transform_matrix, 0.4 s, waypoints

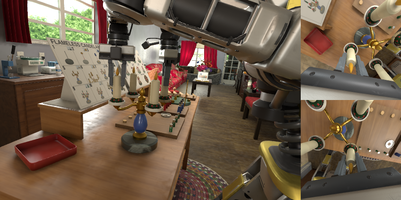R 372 -88 249, 0 0 -100, 47 -88 0, 27. L 499 53 249, 0 0 -100, -93 -37 0, 27. Base. Camera 186 566 340, 34 -91 -24, -93 -36 7
right matrix: 0.882 0.472 0.002 0.372 0.472 -0.882 -0.002 -0.088 0.000 0.003 -1.000 0.249; gripper: 0.027
left matrix: 0.374 -0.928 -0.003 0.499 -0.928 -0.374 0.001 0.053 -0.002 0.002 -1.000 0.249; gripper: 0.027
base: 0.000 0.000 0.000

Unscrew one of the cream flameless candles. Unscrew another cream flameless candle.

right matrix: 0.194 0.981 0.003 0.372 0.981 -0.194 0.000 -0.088 0.000 0.003 -1.000 0.248; gripper: 0.000
left matrix: 0.956 -0.294 -0.003 0.499 -0.294 -0.956 -0.001 0.053 -0.002 0.002 -1.000 0.248; gripper: 0.000
